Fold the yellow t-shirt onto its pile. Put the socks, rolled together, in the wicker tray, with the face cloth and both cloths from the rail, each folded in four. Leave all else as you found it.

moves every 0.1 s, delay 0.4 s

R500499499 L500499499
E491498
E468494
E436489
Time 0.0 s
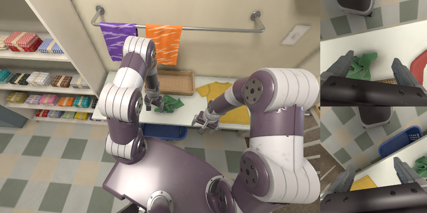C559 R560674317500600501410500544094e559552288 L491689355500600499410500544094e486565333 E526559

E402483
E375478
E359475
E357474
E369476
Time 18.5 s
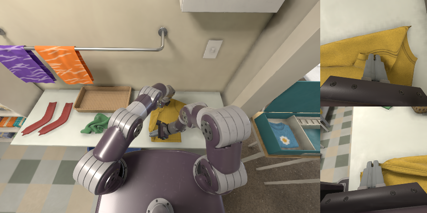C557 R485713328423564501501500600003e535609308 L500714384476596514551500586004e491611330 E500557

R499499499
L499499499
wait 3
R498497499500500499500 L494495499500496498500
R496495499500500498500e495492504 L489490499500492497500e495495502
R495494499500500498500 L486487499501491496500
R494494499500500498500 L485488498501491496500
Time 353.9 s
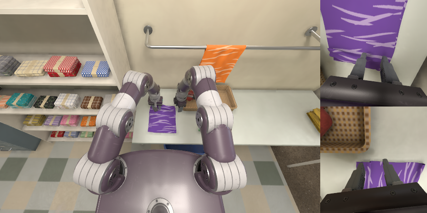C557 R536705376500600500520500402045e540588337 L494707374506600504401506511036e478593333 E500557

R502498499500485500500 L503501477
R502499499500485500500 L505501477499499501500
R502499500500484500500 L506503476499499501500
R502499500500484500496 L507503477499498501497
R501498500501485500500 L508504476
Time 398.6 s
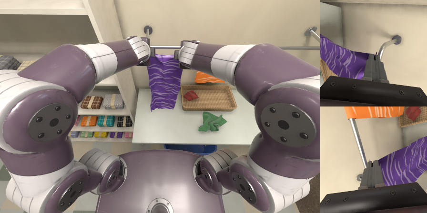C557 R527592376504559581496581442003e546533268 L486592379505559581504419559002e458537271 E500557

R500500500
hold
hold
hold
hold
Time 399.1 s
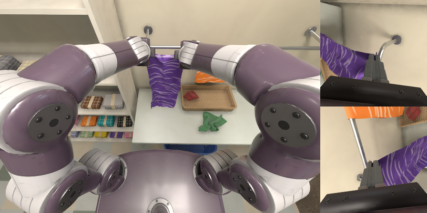C557 R527592376504559581496581442003e546533268 L486592379505559581504419559002e458537271 E500557

hold
hold
hold
hold
hold
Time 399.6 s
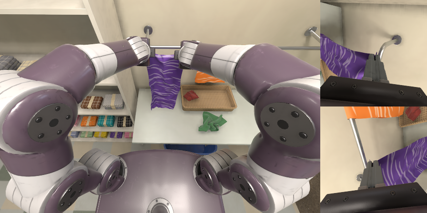C557 R527592376504559581496581442003e546533268 L486592379505559581504419559002e458537271 E500557

hold
hold
hold
hold
hold
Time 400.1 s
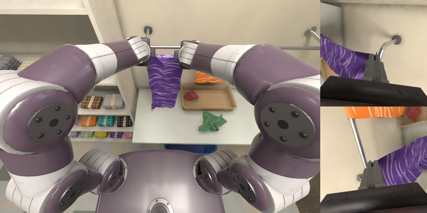C557 R527592376504559581496581442003e546533268 L486592379505559581504419559002e458537271 E500557

hold
hold
hold
R500506509 L500506509
R500513518500499500500 L501514518501499500500
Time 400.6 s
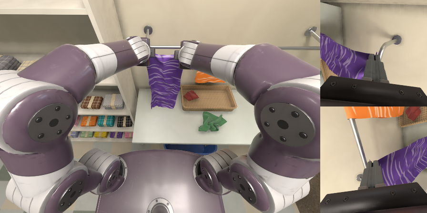C557 R527592376504559581496581442003e546533268 L486592379505559581504419559002e458537271 E500557

R501517523 L501517522e508505522
R501516521 L500515521e507503521
R500513517 L500513516e506503519
R500511512501499500500 L500511512500499500500e505505516
R500509508e497504513 L500509508e504507511
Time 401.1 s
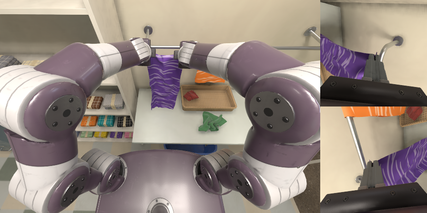C557 R527596382504559581497581441003e545534273 L486596384504559581503419558002e460538275 E500557

R500508505 L500508505
R500507503 L500507503
R499505502 L500506501
R499504500 L500505500
R500504499 L500504499
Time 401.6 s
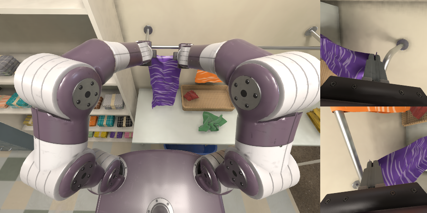C557 R527603389503559581497581441003e543538282 L486603391503559581503419559002e463540284 E500557

R502505497499500500500 L501505497499500500500
R504506494498500500500 L503505495498500500500
R505506491497501500500 L506506492497501500500
R506506488497501500500 L507506489497501500500
R506508486496501500500 L506507487497501500500
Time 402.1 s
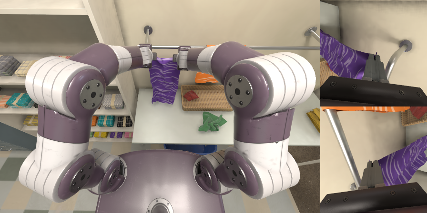C557 R527606390503559581497581441003e542539284 L486606392503559581503419559002e463543286 E500557

R505508485496501500500 L505509486497501500500
R504511483495501500500 L503511485495501500500
R502514482493500500500 L502513483492501500500
R501515480492500501500 L501515481491501501500
R501517478491501501500 L501518479492500501500
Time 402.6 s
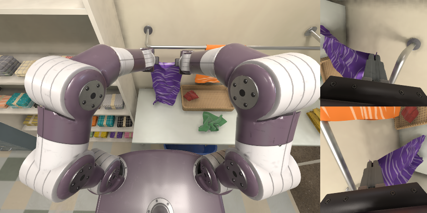C557 R530610385504563577496577437003e543538282 L489610387504563578504422563002e464542285 E500557

R501519475491501501500 L501519477492500501500
R501520474491501500500 L501520475491501500500
R500520474492500500500 L500521474491501500500
R499521474491500500500 L500521474491501501500
R499522474490500501500 L500522474490500501500
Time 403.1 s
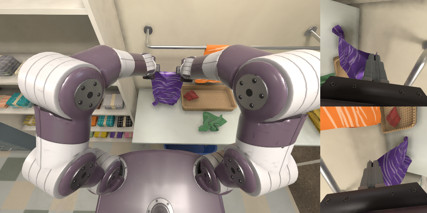C557 R531618375504573568495568427003e543536280 L490618378504573569505431572002e464540284 E500557

R499523474489500501500 L500522475490500501500
R499524473489500501500 L499523475489500501500
R498524473489500501500 L498524474489500501500
R498525473489500501500 L498526472489500500500
R497526472489500501500 L498526472489500500500
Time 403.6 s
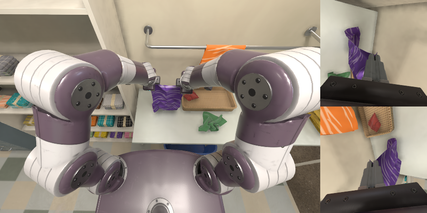C557 R531629362503583556494556417003e543535280 L490629365504583556506444583002e465539283 E500557

R497526471489500501500 L497526472489500501500
R497525473490500501500 L497524473490501501500
R498516482493500500500 L498516482493500500500
L499506493497500500500
hold
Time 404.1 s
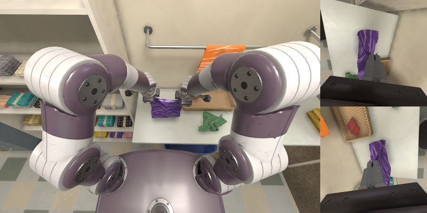C557 R530642348502592539493539408003e542535283 L489643351503592539507461592002e466539286 E500557

hold
hold
hold
hold
hold
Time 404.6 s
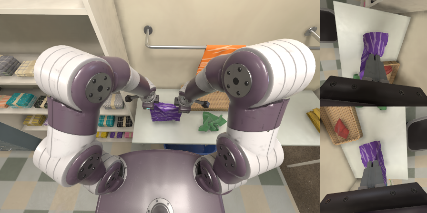C557 R530648342502595531493531405003e540536287 L489648346503595531507469595002e468540288 E500557

R500500487498499501500 L500499487498499500500
R500500476496499501500 L500500475496499500500
R500500472495499500500 L500500469495499500500
R500501473494499500500e503498488 L500501471494499501500
R499502477494499500500e503501489 L499502476493499501500e499499495
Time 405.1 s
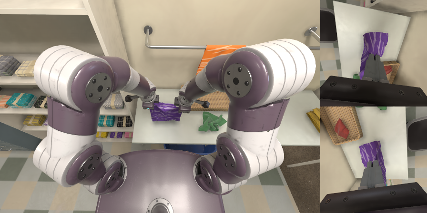C557 R530648342502595531493531405003e540536287 L489648345502595531507469595002e468540288 E500557

R499502482494498500500e503501492 L500502480494499500500e500495498
R500502487494498501500e501500498 L500502485494499500500e501496501
R500503490494499501500e500501502 L500503489494499500500
R499507494495499500500 L500507492495499500500
R499511497495499500500 L499511495496499500500
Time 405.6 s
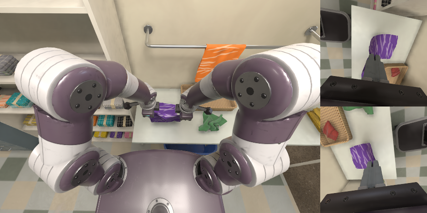C557 R530648329501597522495522403003e542534281 L489648332501598522505478597002e466537283 E500557

R499517498496499500500 L499518497496499500500
R500522499496500500500 L500523498496499500500
R500525499496499500500 L500525498496499500500
R500524499497499501500 L500524499496500500500
R500522501498500501500 L500522501497500500500
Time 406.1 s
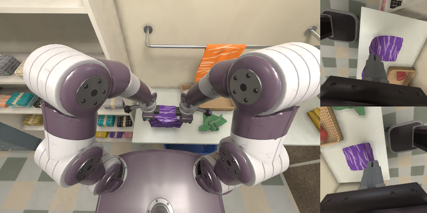C557 R530652326500599513497513401003e541535283 L489652327501599513503487599002e468537285 E500557

R500519503498500500500 L500520503
R499518507 L500518507499500500500
R500518511499500500500 L500518511498500500500
R500518514498500500500 L500518515
R500517517 L500518517499500500500
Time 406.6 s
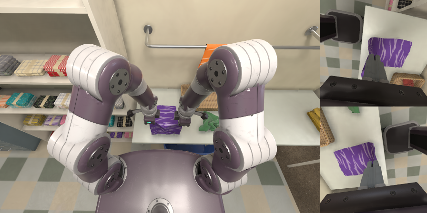C557 R530665326500600506498506400003e538542297 L489665327500600506502494600002e473544295 E500557

R500517518499500500500 L500517517499500500500
R500517517499500500500 L501517517499500500500
R500517517 L501518518
R500518519 L500518519
R500518521 L500518521
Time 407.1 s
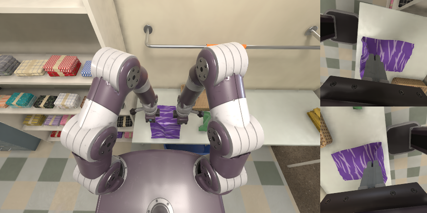C557 R530675333500600503498503400003e535550309 L489675334500600503503497600002e477553306 E500557

R500518522 L500518522
R500518524 L500518524
R500517523 L501517523
R500510514 L501510514
R500502505 L500503504
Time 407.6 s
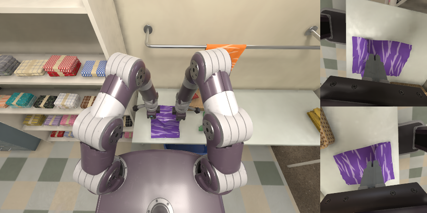C557 R530685344500600502498502400003e535561319 L489685345500600502503498600002e478563317 E500557

hold
hold
hold
L500499500
L500499501
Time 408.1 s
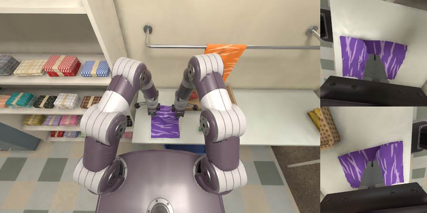C557 R530691352500600502498502400003e535568325 L489691353500600502503498600002e478571322 E500557

R500499500
hold
hold
hold
R498509515 L498509511
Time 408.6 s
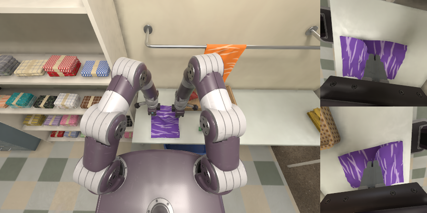C557 R530691352500600502498502400003e535568325 L489691353500600502503498600002e478571323 E500557

R497518530499499500500 L497518523499499500500
R498522535 L496522528
R498520534 L496520526500499500500
R499518528500500500500 L497518522
R499516523500499500500 L498516519
R499516520 L499516517500499500500
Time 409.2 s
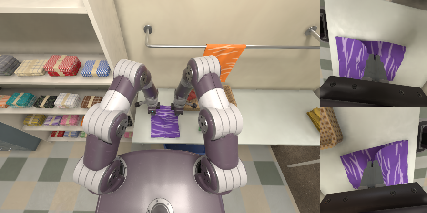C557 R529695359500600501499501400003e535574330 L489695358500600501502499600002e478576327 E500557

R500515518 L500515516
R500514517 L500514516
R500513516 L500513514
R500513513 L500512512
R500511511 L500512511
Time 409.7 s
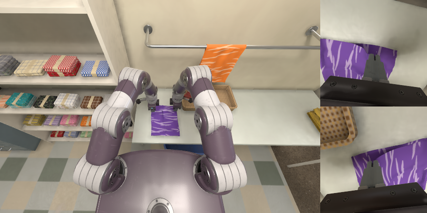C557 R529705373500600500500500400003e535589336 L488705370500600500501500600002e477589333 E500557

R500510508 L500510510
R500509506 L499509507
R500505503 L499505504
L500501501
hold
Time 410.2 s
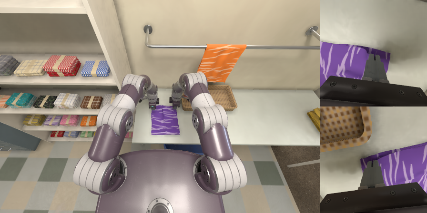C557 R529713381500600500500500400003e536600338 L488713377500600500500500600002e476600336 E500557

hold
hold
hold
hold
hold
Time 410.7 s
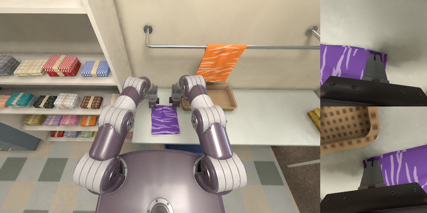C557 R529715383500600500500500400003e536603339 L488715380500600500500500600002e476604336 E500557

L500499498
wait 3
R500500496500500500490 L499501498500500500490
R501502494 L499502496
R502503494 L499503495
R502503495 L499503496
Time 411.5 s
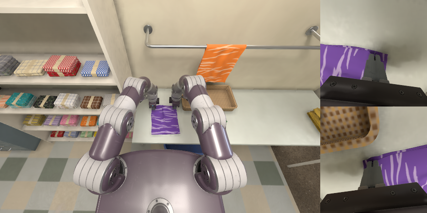C557 R529715383500600500500500400003e536603339 L488715379500600500500500600002e476604336 E500557

R500503496 L499504497
R500503496 L499504497
R500504497 L500504497
R500504498500500500510 L500504498500500500510
R500502499500500500507 L500502500500500500507
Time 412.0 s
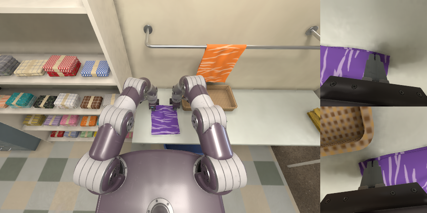C557 R529717381499600500500500400002e536603339 L487717378500600500500500600002e476605336 E500557

R500500501500500500503 L499500501
R500499502 L499500502501500500503
R500499503500500500506 L500499503501500500511
R499499503 L500499503
R499499503501500500506 L500500503500500500506
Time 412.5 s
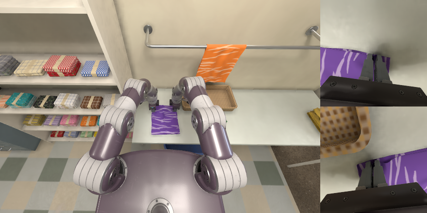C557 R529719380500600500500500400012e536605339 L487719378500600500500500600008e476606336 E500557

R500499503 L500500502
R500499503500500500505 L500499502500500500505
R500499502 L500500503
R500499501 L500500502
hold
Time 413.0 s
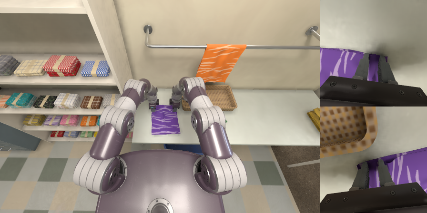C557 R529719382500600500500500400026e536606339 L487719380500600500500500600025e476608337 E500557

R500498500 L500499499
R500493500 L500494499
R500487499 L499487499
R500480498 L499479499
R500476498 L500476499
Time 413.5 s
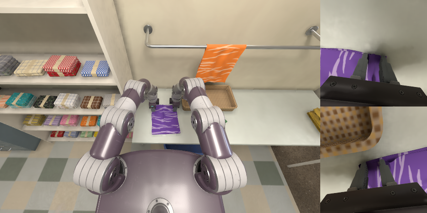C557 R529719383499600500500500400031e536607339 L487719381500600500500500600030e476609337 E500557

R500483499 L500483499
hold
hold
hold
R498495490500507500500 L500498500500506500500
